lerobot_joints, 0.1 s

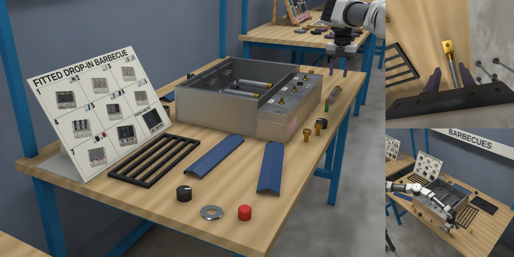R joints 45 88 104 46 81 79 -1, 503 -631 84, 0 1 -100, -100 -1 0, 43. Torso joints 674. Base. Camera 251 972 543, 46 -78 -42, -86 -50 -2
{"j1.pos": 45.0, "j2.pos": 88.2, "j3.pos": 104.5, "j4.pos": 46.0, "j5.pos": 81.0, "j6.pos": 78.7, "j7.pos": -0.9, "grip.pos": 39, "t1.pos": 673.9, "forward.pos": 0.0, "left.pos": 0.0, "turn_left.pos": 0.0}

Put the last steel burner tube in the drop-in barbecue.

{"j1.pos": 43.1, "j2.pos": 88.3, "j3.pos": 104.8, "j4.pos": 49.4, "j5.pos": 81.4, "j6.pos": 77.9, "j7.pos": -2.4, "grip.pos": 39, "t1.pos": 673.9, "forward.pos": 0.0, "left.pos": 0.0, "turn_left.pos": 0.0}
